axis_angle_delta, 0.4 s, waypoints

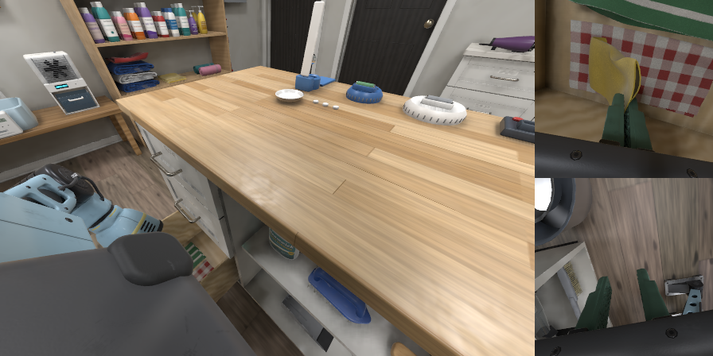R 239 -459 499, 0 -1 -100, -100 0 0, 31. L 225 469 277, -15 0 -99, 99 0 -15, 3. Base. Head 42 42. Camera 260 56 1044, 55 50 -67, 67 -74 0

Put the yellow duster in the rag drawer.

right position: 0.0 0.0 0.0
left position: 6.4 0.0 -6.0; rotation: 0.09 -1.00 -0.01 3.8; gripper: 0.0
base: 0.0 0.0 0.0
